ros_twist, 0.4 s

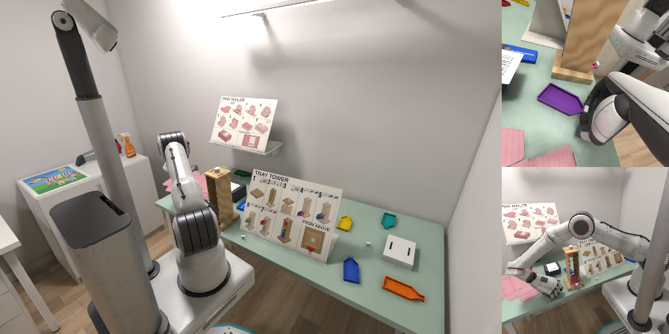R 354 454 799, 17 -7 -98, -37 -93 0, 7, tips 25 46 155, 25 87 157, 9 62 105, -14 57 94, -30 56 85. Base. Camera -230 -496 1561, 66 62 -42, 66 -75 -5

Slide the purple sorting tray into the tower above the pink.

twist: {linear: {x: 0.000, y: 0.000, z: 0.000}, angular: {x: 0.00, y: 0.00, z: 0.00}}
gripper: {position: 0.001}
thumb: {thumb_x: 0.000, thumb_y: 0.006, thumb_z: 0.000}
index: {index_x: 0.000, index_y: -0.014, index_z: 0.001}
middle: {middle_x: 0.000, middle_y: 0.000, middle_z: 0.000}
ring: {ring_x: 0.000, ring_y: 0.000, ring_z: 0.000}
little: {little_x: 0.000, little_y: 0.000, little_z: 0.000}
cmd_vel: {linear: {x: 0.000, y: 0.000}, angular: {z: 0.000}}
